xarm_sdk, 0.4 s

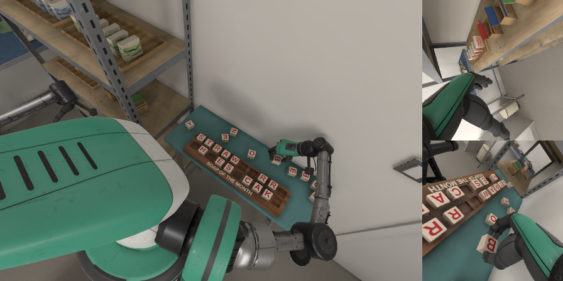R 473 -376 83, 9 0 -100, 5 100 1, 31, tips 15 22 124, 24 68 126, 6 68 126, -10 40 60, -21 40 54. L 266 546 220, -43 57 -69, -90 -35 27, 96, tips 15 12 123, 21 -106 124, 4 -106 125, -13 -107 122, -28 -104 102. Base. Camera -17 -186 879, 50 14 -85, 35 -94 5
right.set_servo_cartesian([473.4, -375.6, 83.1, 179.6, 5.1, 177.0])
right.set_gripper_position(276)
right.move_thumb(14.7, 21.7, 124.4)
right.move_index(24.1, 67.6, 125.7)
right.move_middle(6.0, 68.1, 125.6)
right.move_ring(-10.0, 39.9, 59.9)
right.move_little(-21.3, 39.5, 54.3)
left.set_servo_cartesian([265.8, 545.8, 219.9, 158.8, 41.8, -83.3])
left.set_gripper_position(850)
left.move_thumb(15.1, 12.0, 123.1)
left.move_index(21.1, -105.7, 124.2)
left.move_middle(4.0, -106.2, 125.3)
left.move_ring(-12.5, -106.9, 121.5)
left.move_little(-28.1, -104.4, 102.2)
base.move(0.0, 0.0, 0.0)

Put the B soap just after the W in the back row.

right.set_servo_cartesian([446.3, -325.1, 82.1, 179.9, 5.2, 206.0])
right.set_gripper_position(146)
right.move_thumb(15.9, 37.3, 121.5)
right.move_index(23.0, 58.8, 123.6)
right.move_middle(6.0, 61.1, 122.6)
right.move_ring(-10.0, 41.5, 56.9)
right.move_little(-21.4, 40.8, 51.6)
left.set_servo_cartesian([265.7, 545.9, 219.9, 158.8, 41.8, -83.3])
base.move(0.1, 0.0, 0.0)
